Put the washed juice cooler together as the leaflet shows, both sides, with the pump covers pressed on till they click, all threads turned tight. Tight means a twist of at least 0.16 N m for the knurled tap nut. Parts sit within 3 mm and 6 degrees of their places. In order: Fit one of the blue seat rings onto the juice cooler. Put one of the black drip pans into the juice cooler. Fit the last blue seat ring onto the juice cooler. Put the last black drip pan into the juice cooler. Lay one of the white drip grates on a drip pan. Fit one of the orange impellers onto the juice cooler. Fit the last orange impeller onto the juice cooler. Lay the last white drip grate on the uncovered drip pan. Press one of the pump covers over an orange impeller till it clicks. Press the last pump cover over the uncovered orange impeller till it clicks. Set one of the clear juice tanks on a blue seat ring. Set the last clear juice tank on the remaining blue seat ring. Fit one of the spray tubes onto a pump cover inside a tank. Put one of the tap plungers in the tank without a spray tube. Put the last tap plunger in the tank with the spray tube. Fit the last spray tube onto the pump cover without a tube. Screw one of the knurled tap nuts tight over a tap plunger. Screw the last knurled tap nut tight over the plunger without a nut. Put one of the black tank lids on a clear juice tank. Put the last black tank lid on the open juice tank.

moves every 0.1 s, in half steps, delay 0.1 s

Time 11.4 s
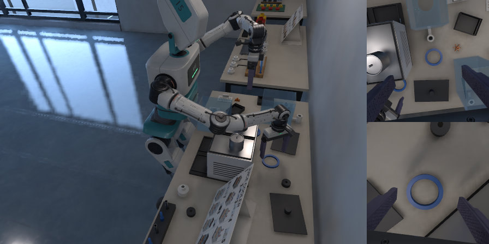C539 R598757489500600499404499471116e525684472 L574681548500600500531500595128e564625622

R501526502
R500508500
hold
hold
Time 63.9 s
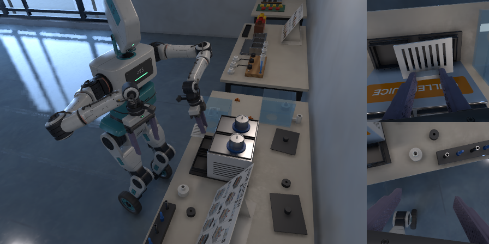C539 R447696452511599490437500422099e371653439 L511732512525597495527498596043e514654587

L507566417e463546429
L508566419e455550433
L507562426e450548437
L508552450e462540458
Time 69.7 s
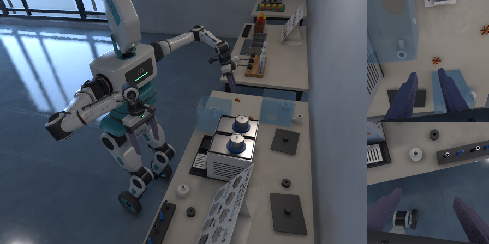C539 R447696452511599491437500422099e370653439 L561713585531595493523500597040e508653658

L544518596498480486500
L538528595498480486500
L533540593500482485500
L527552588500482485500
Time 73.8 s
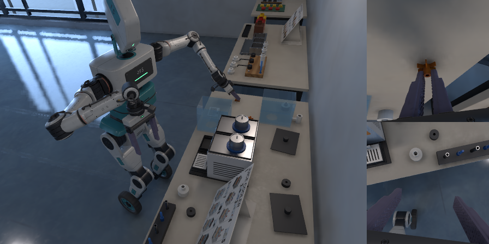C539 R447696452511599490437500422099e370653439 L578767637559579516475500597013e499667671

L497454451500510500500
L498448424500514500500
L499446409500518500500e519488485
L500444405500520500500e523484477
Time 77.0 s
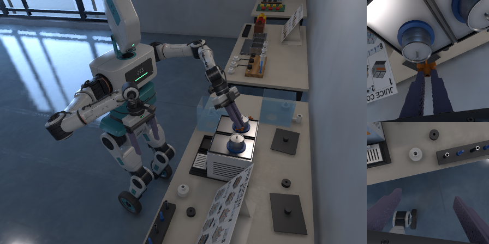C539 R447696452511599490437500422099e371653439 L549696475543579457571499570013e509645579

L494514491
hold
L500500500
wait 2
L500506500
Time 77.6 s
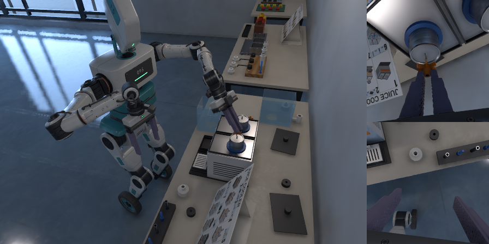C539 R447696452511599490437500422099e370653439 L548699473543579457571500570013e508646576

L498512501
L498518501498500499500
L500518500
L500520500500500500500
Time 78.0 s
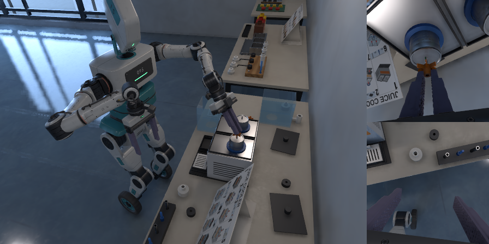C539 R447696452511599490437500422099e370653439 L548702473544578456571500570013e508647577

L501520502
L498520501
L498518501
hold
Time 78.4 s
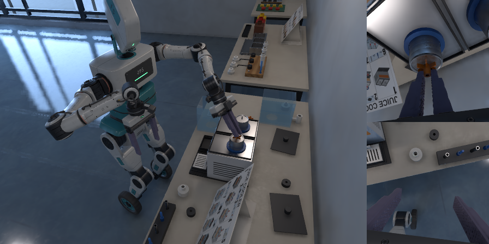C539 R447696452511599490437500422099e370653439 L548706473544578456571500570013e509649577

hold
hold
L498500501500500500513
hold
hold
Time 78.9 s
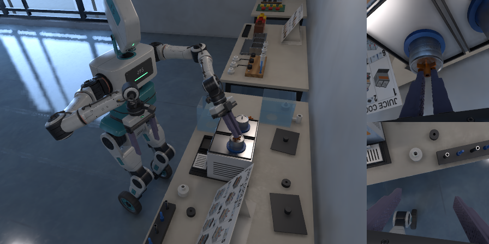C539 R447696452511599490437500422099e370653439 L548706473544578456571500571013e509650577

hold
hold
hold
L502488501500500500514
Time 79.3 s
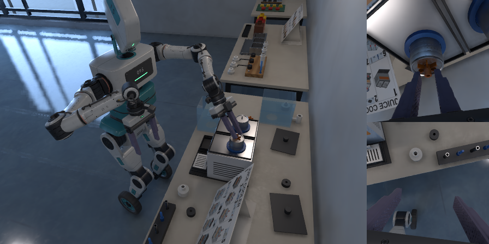C539 R447696452511599490437500422099e370653439 L547706473544578456571500570026e509650577

L502470501
L502458522501498502500
L503460557503492503500e516464545
L504476586505490505500e524468568
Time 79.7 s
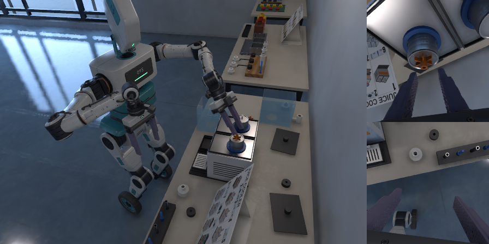C539 R447696452511599491437500422099e370653439 L548700477544579457570500571040e510647579

L504500602506490507500e528478582
L505518611506488507500
L505524611506488507500
L505526611506488507500
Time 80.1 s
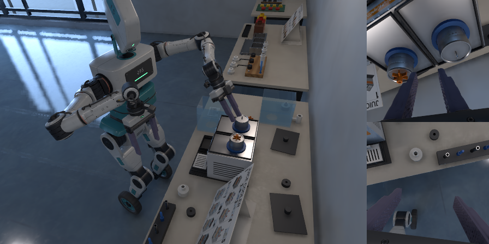C539 R447696452511599491437500422099e370653439 L549700499544582464564500577040e515642597

L508528610506488507500
L513528610506490507500e507506589
L521528608504490507500e502506584
L532528603504488507500e498512579
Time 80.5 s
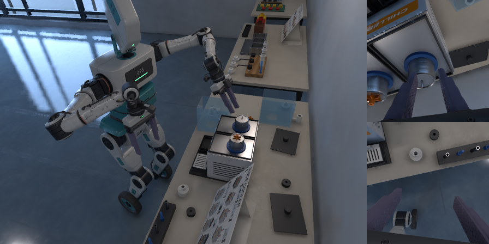C539 R447696452511599491437500422099e370653439 L551705523544585470557500582040e518643616

L541528599506488507500e496518569
L552528594506488507500e494518562
L562528587504488507500e493518552
L570528583503488505500e492516541
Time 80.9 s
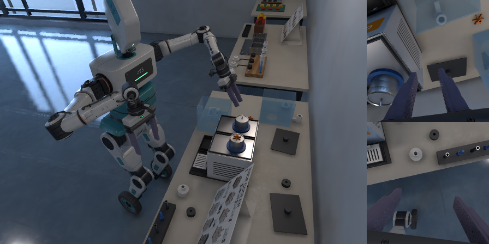C539 R447696452511599491437500422099e370653439 L561711545542588476549500587040e517646633

L572528578503490505500
L571534574503490505500
L567548571503488505500
L557562568503488505500
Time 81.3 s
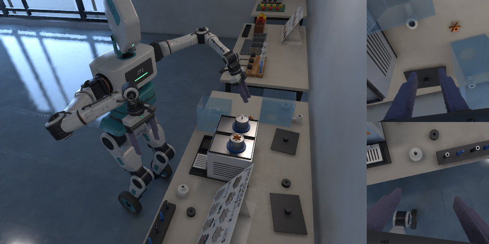C539 R447696452511599490437500422099e370653439 L577719562539590481542501591040e516651641

L546576562503488505500
L535588553503488505500e503526497
L524594545503488505500e506528490
L519596539502490506500e505530488
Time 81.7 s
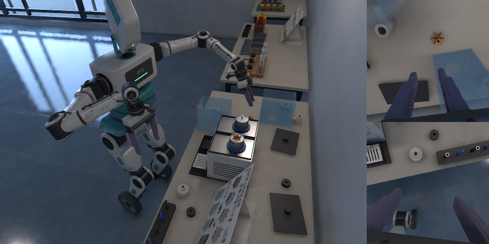C539 R447696452511599490437500422099e371653439 L587737575536592487534500594040e517657642

L514598538502490506500
L510584528501492504500
L504562515501494502500
L502536506
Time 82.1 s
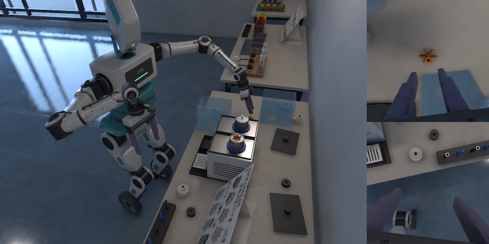C539 R447696452511599490437500422099e370653439 L589757582533594490527500596040e518665639

L501514502
hold
L500500500
hold
L500510500
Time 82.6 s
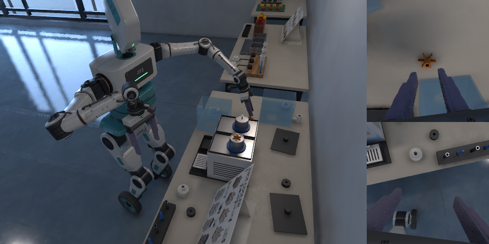C539 R447696452511599490437500422099e370653439 L589760583533594491527500596040e518667638

L502526499
L502536499
L500538500
L500530500
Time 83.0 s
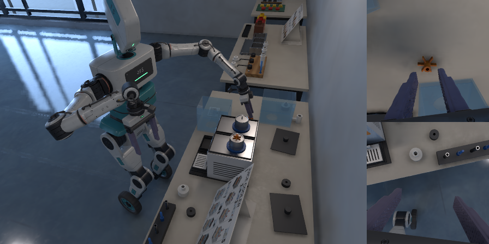C539 R447696452511599490437500422099e370653439 L590765583533594491527500596040e518670636

hold
hold
hold
L501500502502500499460
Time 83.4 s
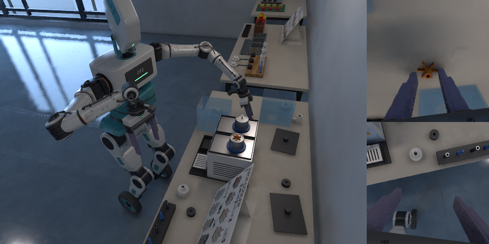C539 R447696452511599490437500422099e371653439 L590768583533594491527500596040e518672635

hold
hold
hold
hold
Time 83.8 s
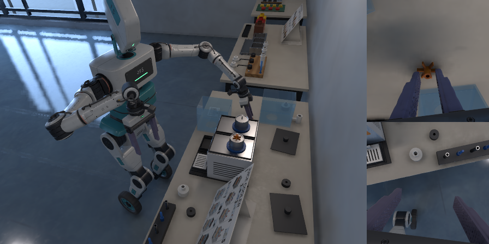C539 R447696452511599490437500422099e370653439 L590768583533594491527499596019e518671635

hold
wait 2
L499480498
L498458494500502500500
L490436478500504500500e502468508
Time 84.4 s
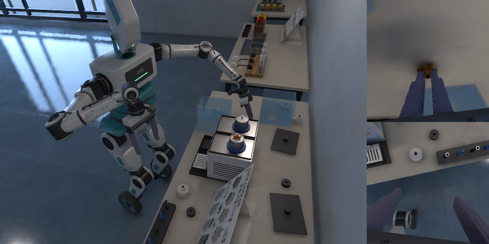C539 R447696452511599490437500422099e370653439 L590767583533594491527500596013e518671635

L483424459500506500500e504460499
L477420444500506500500e506462490
L472422433501508502500e504466482
L470428427501508502500e505472474
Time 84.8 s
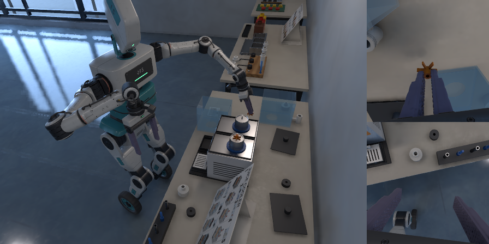C539 R447696452511599490437500422099e371653439 L586751574533594490530500595013e518663636

L469430423500508500500e506472467
L470430425500506500500e505470464
L470430425500506500500e503466458
L469430423500508500500
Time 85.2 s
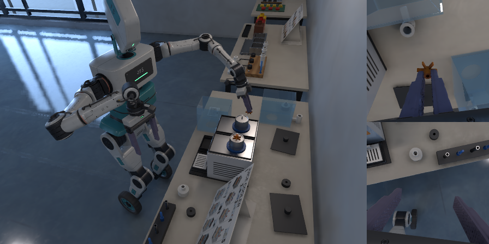C539 R447696452511599490437500422099e370653439 L580735558532594488536499593013e520656629

L469430423501508502500
L470430425501508502500
L470430425500508500500
L470430425499506498500
